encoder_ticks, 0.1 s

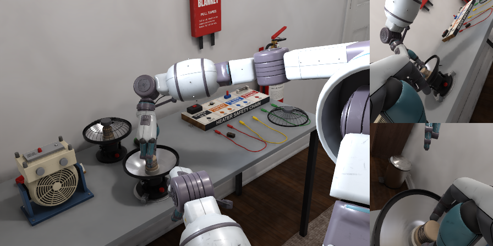R joints 90 11 -84 47 115 -80 -95, 789 52 898, 1 3 -100, -56 83 2, 27, tips 21 25 153, 22 90 155, 9 54 92. L joints 8 38 -5 135 39 -56 -19, 537 208 929, 42 -1 -91, -64 71 -30, 46, tips 22 -12 153, 21 -103 155, 9 -54 93. Torso joints 520. Base. Camera -63 813 1632, 59 -66 -47, -76 -64 -6
3074,2173,1094,2583,3354,1136,970,27,21,25,153,22,90,155,9,54,92,2137,2485,1991,3579,2497,1413,1829,46,22,-12,153,21,-103,155,9,-54,93,520,0,0,2048

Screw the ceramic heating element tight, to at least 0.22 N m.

3094,2058,1076,2396,3319,956,704,27,21,25,153,22,90,155,9,54,93,2136,2485,1992,3580,2498,1415,1829,46,22,-12,153,21,-103,154,9,-54,93,520,0,0,2048
